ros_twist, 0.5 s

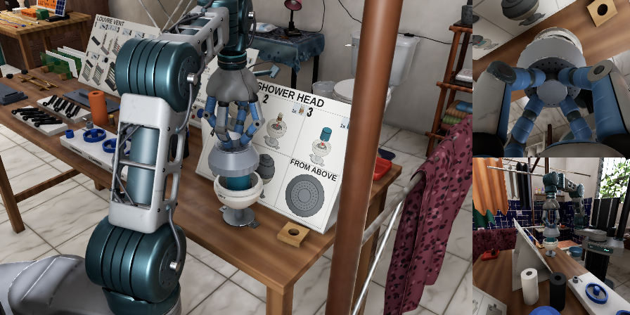R 451 -228 1004, 0 0 -100, -98 21 1, 32, tips 0 -24 156, 25 0 157, 0 28 157, -26 0 157. Base. Camera -381 -410 1446, 84 18 -51, 20 -98 -2

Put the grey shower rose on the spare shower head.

twist: {linear: {x: -0.007, y: -0.020, z: -0.052}, angular: {x: -0.01, y: 0.00, z: 0.34}}
gripper: {position: 0.017}
thumb: {thumb_x: 0.000, thumb_y: 0.000, thumb_z: 0.000}
index: {index_x: 0.000, index_y: 0.000, index_z: 0.000}
middle: {middle_x: 0.000, middle_y: 0.000, middle_z: 0.000}
ring: {ring_x: 0.000, ring_y: 0.000, ring_z: 0.000}
cmd_vel: {linear: {x: 0.000, y: 0.000}, angular: {z: 0.000}}
